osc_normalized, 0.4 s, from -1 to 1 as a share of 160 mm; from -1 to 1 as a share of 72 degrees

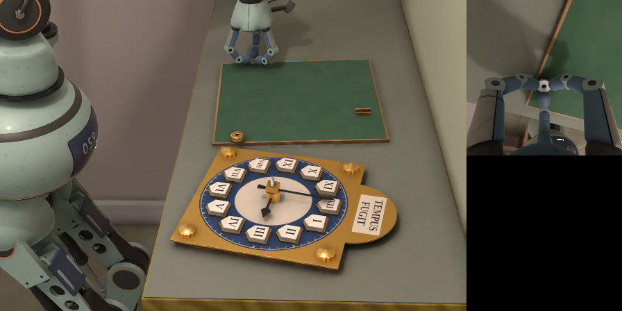R 372 286 19, -1 0 -100, -3 -100 0, 17, tips 0 -17 132, 15 8 133, -13 8 132. Base. Camera 597 -1147 781, -16 80 -57, 99 16 -5

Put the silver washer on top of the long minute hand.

[0.000, -0.001, 0.080, 0.000, 0.000, 0.000, 0.97, 0.000, 0.000, 0.000, 0.000, 0.000, 0.000, 0.000, 0.000, 0.000, 0.000, 0.000, 0.000]
